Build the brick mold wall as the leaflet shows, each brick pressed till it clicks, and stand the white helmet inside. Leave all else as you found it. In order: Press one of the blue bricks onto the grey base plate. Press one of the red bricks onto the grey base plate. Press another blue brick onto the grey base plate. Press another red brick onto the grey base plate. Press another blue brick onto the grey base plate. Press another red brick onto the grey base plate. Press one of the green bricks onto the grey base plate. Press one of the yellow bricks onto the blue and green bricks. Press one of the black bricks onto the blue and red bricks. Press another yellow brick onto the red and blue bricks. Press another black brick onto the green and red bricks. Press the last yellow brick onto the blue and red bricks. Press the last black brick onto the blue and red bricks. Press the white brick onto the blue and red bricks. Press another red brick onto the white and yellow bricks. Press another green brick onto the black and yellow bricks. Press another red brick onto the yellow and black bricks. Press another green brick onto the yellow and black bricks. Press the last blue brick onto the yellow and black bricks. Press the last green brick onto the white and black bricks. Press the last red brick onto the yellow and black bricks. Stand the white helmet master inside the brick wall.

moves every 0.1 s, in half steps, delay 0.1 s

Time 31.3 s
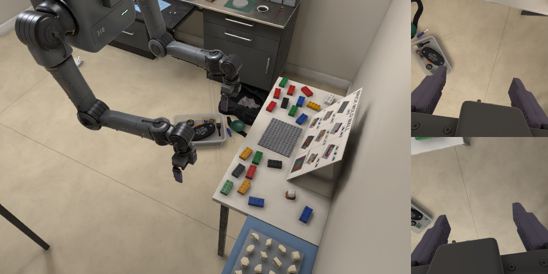C552 R478759409500600500453500411094e394713443 L525761503500600500454500411094e449713551

hold
B500501497
B501503490
B502506481
B503509472
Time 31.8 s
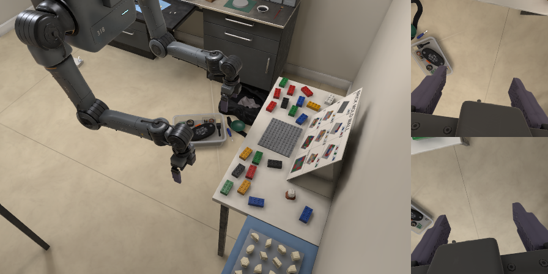C552 R476759408500600500451500413094e393713445 L525761500500600500451500413094e451713550

B503512463
B504514454
B506516446
B507518439
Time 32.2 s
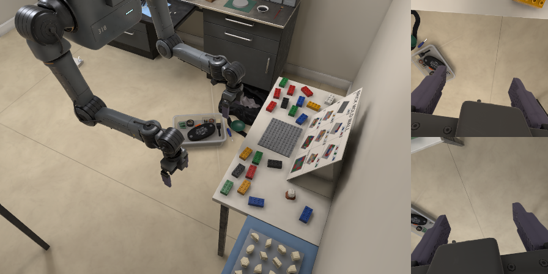C552 R465759403500600500439500420094e389713450 L527761487500600500439500420094e461713547

B507520434
B507522429
B508523425
B508524422
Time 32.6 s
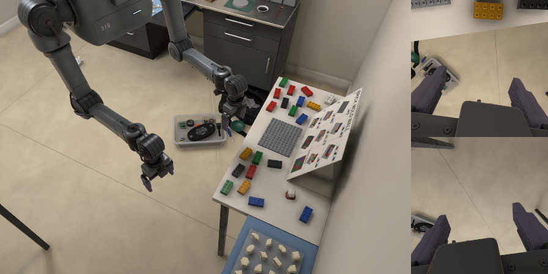C552 R449759397500600500424500435094e384713460 L527761466500600500424500435094e475713539

B508524421
B509524421
B509524421
B508523423
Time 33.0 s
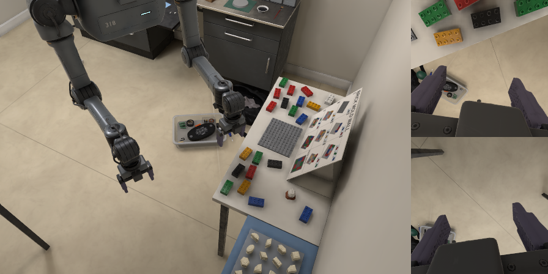C552 R429758395500600500410500456094e381713472 L522761443500600500410500456094e489713527

B507522427
B507521432
B507520437
B506518442
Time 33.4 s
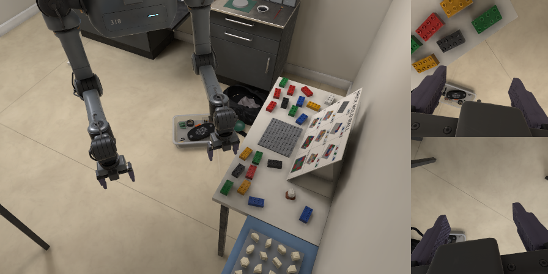C552 R413759398500600500404500474094e381713481 L513761427500600500404500474094e496713517

B505515449
B504513458
B503510467
B502507475
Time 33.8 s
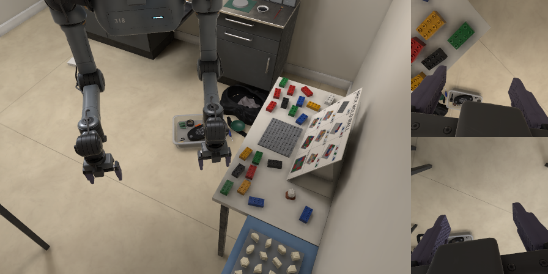C552 R401758401500600500401500488094e382713489 L505761415500600500401500488094e501713506

B502505484
hold
hold
hold
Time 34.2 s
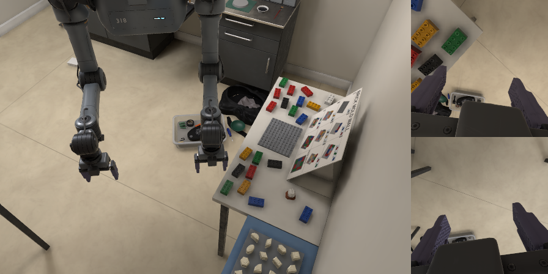C552 R399759402500600500400500492094e383713491 L503761412500600500400500492094e503713503

hold
hold
L519500492500486500460
L541500483500470500460
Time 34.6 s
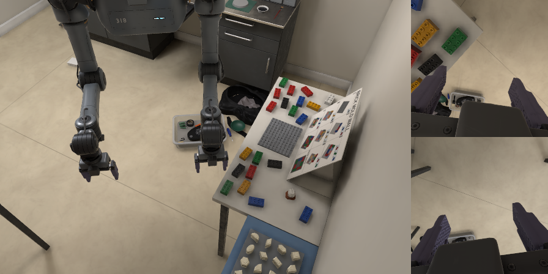C552 R398759402500600500400500492094e382713491 L503761412500600500400500491094e503713503

L562500475500456500460
L576504470500446500460
L585508466500440500467
L589512465500436500500
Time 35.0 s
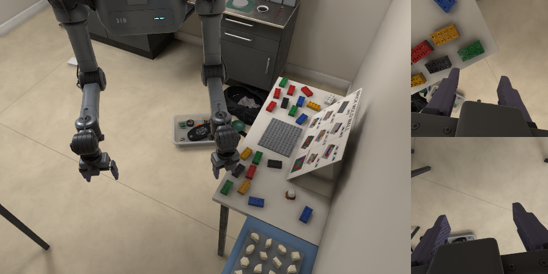C552 R398759402500600500400500492094e383713491 L520762405500600500413500451054e507711495

L591516465500434498500
L589522465500436498500
L585524468500440498500
L578524470500446498500
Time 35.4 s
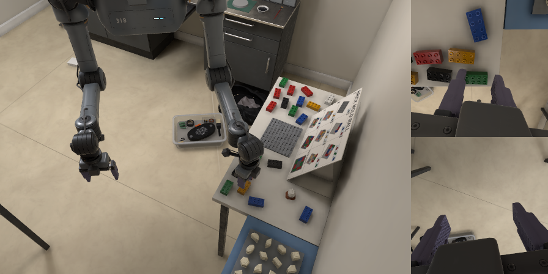C552 R399759402500600500400500492094e382713491 L539766398500600500446500416040e512707483

L560522475500456500500
L543518483498468500500
L523510491498484498500
L506502499500496498500
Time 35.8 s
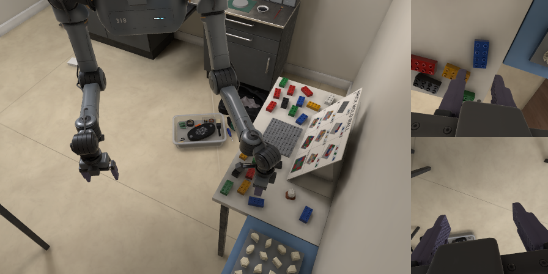C552 R399759402500600500400500492094e382713491 L549770394499600500469500405040e515703476

hold
hold
L500502500
R500510500e500510500 L500510500e500510500
R500526500e500526500 L500526500e500526500
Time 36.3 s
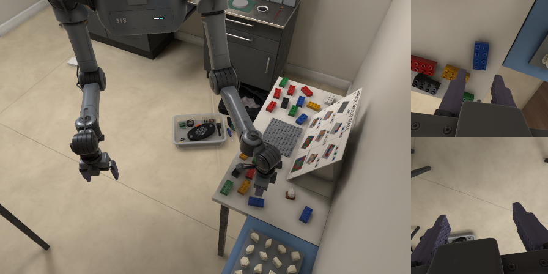C552 R398759402500600500400500492094e383713491 L549770394500600500469500405040e515702476

R500542502e500538500 L500542500e500538500
R500546500e500542500 L500546500e500540498
R500544500e500542500 L500544500e500540498
R500534500e500540500 L500534500e500542502
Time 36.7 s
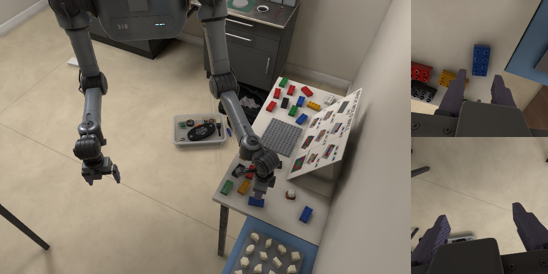C552 R399767402500600500400500492094e383720491 L549778394500600500469500405040e515709476

R500520500e500530500 L500520500e502530502
hold
hold
hold
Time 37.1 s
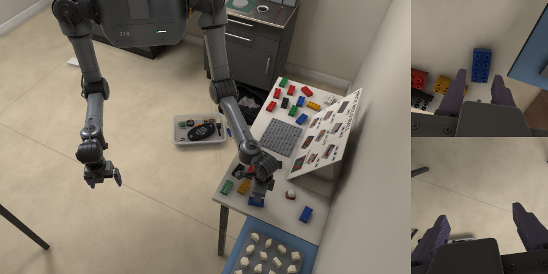C552 R399772402500600500400500492094e383726491 L549783394500600500469500405040e515716476

hold
L498506500500498500500
L498536498500490500500
L496566499500482500500
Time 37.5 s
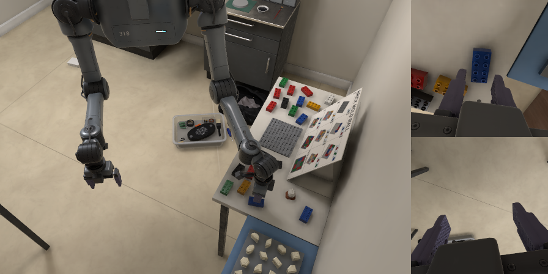C552 R399772402500600500400500492094e383726491 L549784394500600500470500405040e515715476

L496560501
L498536500500496500461
L500514500
R500500500 L500504498
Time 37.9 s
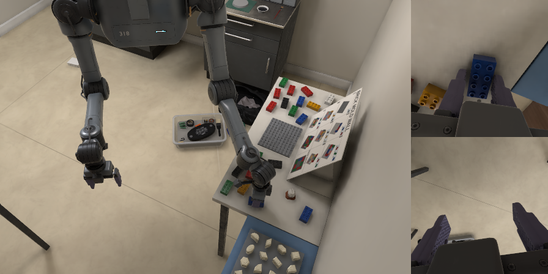C552 R399772402500600500400500492094e383726491 L549796394500600500478500402040e514713472

hold
hold
hold
L500496502
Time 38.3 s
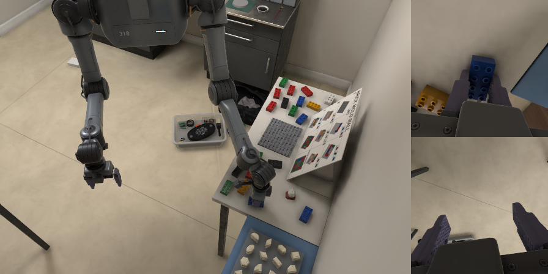C552 R398772402500600500400500492094e383726491 L549796394500600500478500402030e514713471

L500470502
L501448504
L513458522500504500500
L526480548500506500500
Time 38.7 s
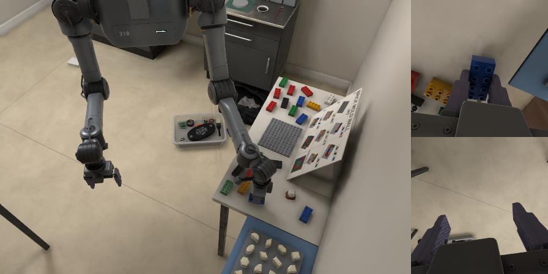C552 R398771402500600500400500492094e383726491 L550788396500600500477500403030e514716476

L542490575500508500500
L551490592500510500500
L558488602500512500500
L561490608502514500500
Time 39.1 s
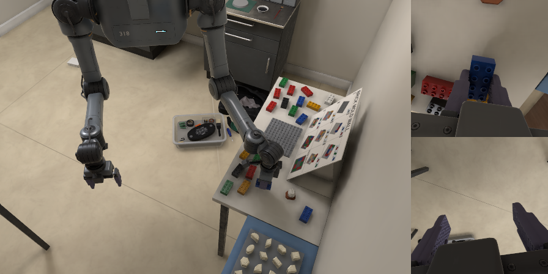C552 R398772402500600500400500492094e383726491 L558785412500600499471499404030e515721488

L561494610502514500500
L561498610500514500500
L559502608500514500500
L559506608502514500500
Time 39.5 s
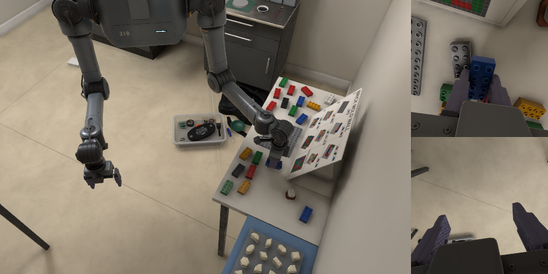C552 R398772402500600500400500492094e383726491 L572784436500600499460499408030e514726504

L555508601502512500500
L551508592500510500500
L540508574500510500500
L529506553502508500500
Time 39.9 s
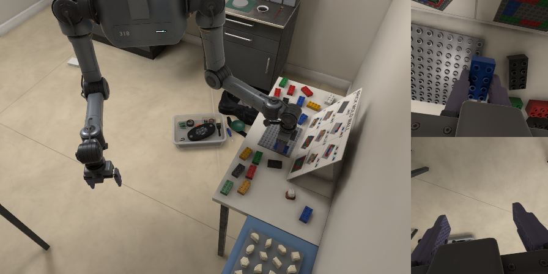C552 R399772402500600500400500492094e383726491 L584786458500600499452499412030e511727511

L516502527
hold
L500500500
hold
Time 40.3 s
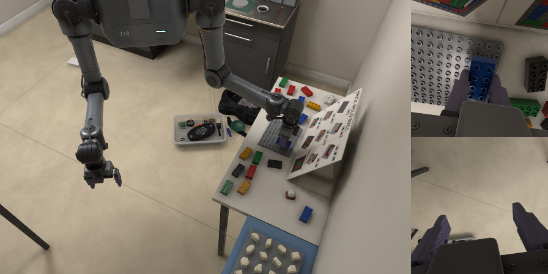C552 R398772402500600500400500492094e383726491 L587786463500600500450500414030e511727513

L500502500
L500508498
L500518498
L500526498
L500528500
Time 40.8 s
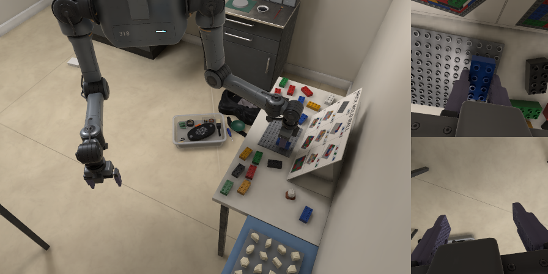C552 R398772402500600500400500492094e383726491 L587788463500600500450500414030e511727513

L500524500
L500518498
L500508498
hold
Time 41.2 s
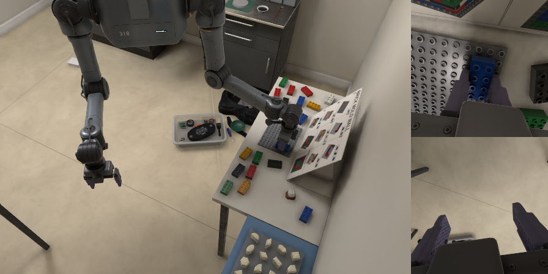C552 R399772402500600500400500492094e383726491 L587793463500600500450500413030e512727512

hold
L496514503
L495524503
L495524503
hold
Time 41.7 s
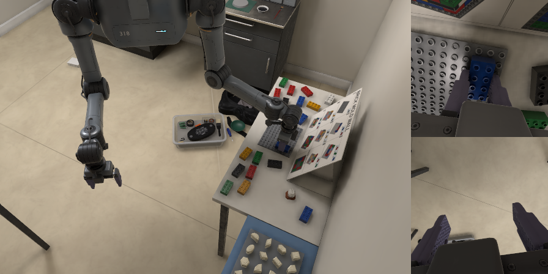C552 R399772402500600500400500492094e383726491 L587794463500600500450500413030e511727512

L493520504
hold
L495518503
L496510503
L500502500500500500510
L500500500
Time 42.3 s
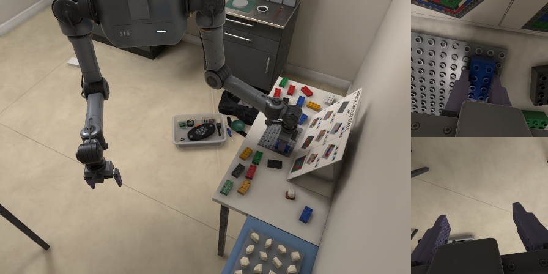C552 R399772402500600500400500492094e383726491 L587794463500600500450500413030e511727512

hold
hold
hold
hold
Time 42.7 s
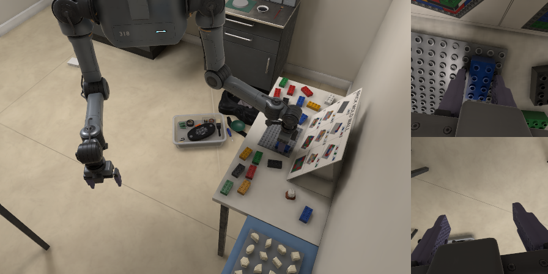C552 R398772402500600500400500492094e383726491 L587794463500600500450500413040e511727512

L500496500
L500480500
L503466504
L513472524500502500500
L524484548500508500500
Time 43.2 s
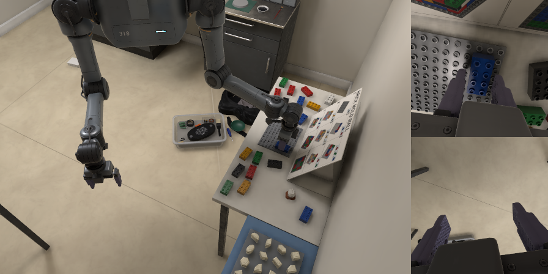C552 R398772402500600500400500492094e383726491 L587790463500600500450500413040e511727512

L538490574500512500500
L548488592500514500500
L554484603500516500500
L557486607500518500500
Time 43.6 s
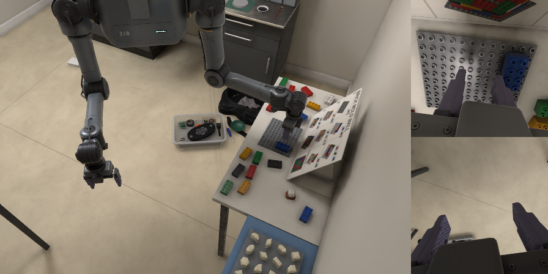C552 R398772402500600500400500492094e383726491 L595787478500600500443500418040e512727514

L557488609500520500500
L557488611502518500500
L557490611502518500500
L557492611500518500500
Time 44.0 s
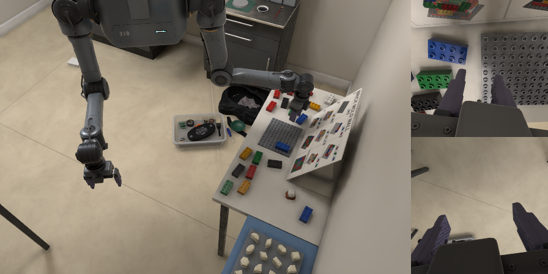C552 R398772402500600500400500492094e383726491 L607784502500600500432500427040e518727516

L557496611500518500500
L557498611502518500500
L556498611502518500500
L555500609500518500500
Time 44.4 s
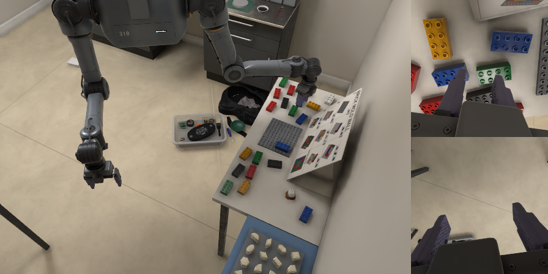C552 R398772402500600500400500492094e383726491 L620783527500600500422500437040e530723521

L553502601500516498500
L550502592502514498500
L538502576502512500500
L528500556502510500500
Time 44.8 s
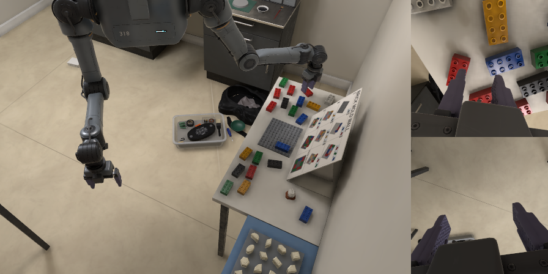C552 R399772402500600500400500492094e383726491 L632783549500600500415500448040e545716531

L514500528
L504500507
hold
hold
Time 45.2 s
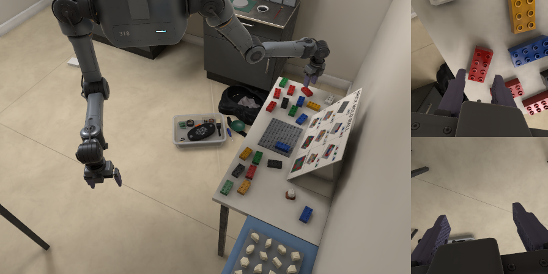C552 R398772402500600500400500492094e383726491 L635783557500600500413500451040e550712536

L500538500500508500500
L500570500500514500500
L498562500500510500500
L500536500500504500460
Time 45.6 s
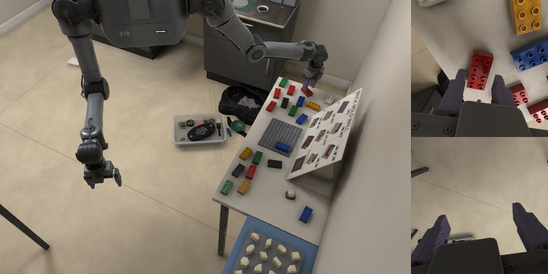C552 R398772402500600500400500492094e383726491 L635791557500600500410500456040e552709538

L500516500
hold
hold
hold
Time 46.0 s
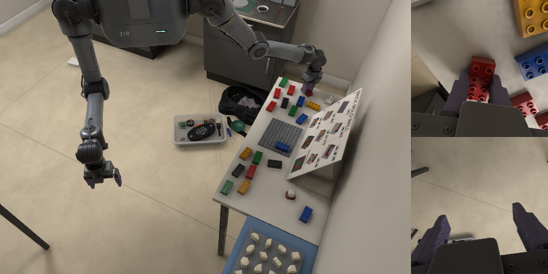C552 R399772402500600500400500492094e383726491 L635796557500600500409500458031e554708538

hold
L502494500
L502470500
L497448496
L487458476500508500500
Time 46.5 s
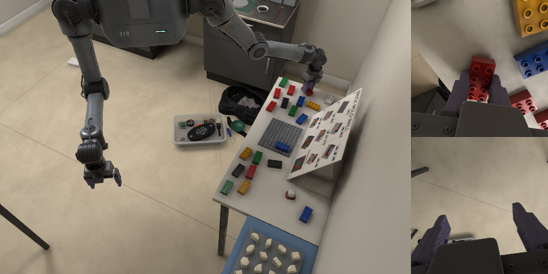C552 R399772402500600500400500492094e382726491 L636791557500600500409500458030e551710537

L475482450498516500500
L463492422498524500500
L455490401500532500500
L451490390500536502500
